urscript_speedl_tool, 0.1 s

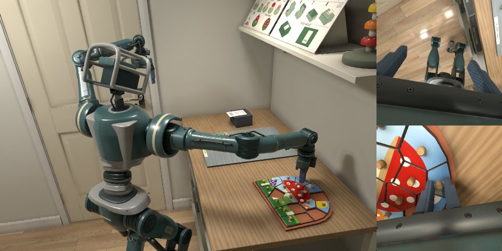R 448 802 1029, 0 100 -1, 54 1 84, 19. L -272 446 1502, 0 100 0, 86 0 -52, 110. Base. Camera 834, -3 44 90, 100 7 0

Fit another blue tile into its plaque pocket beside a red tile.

speedl(in_tool([0.000, 0.000, 0.000, 0.00, 0.00, 0.00]), a=5) # right
rq_move(198) # right
speedl(in_tool([0.000, 0.000, 0.000, 0.00, 0.00, 0.00]), a=5) # left
rq_move(0) # left
set_base([0.000, 0.000, 0.00])
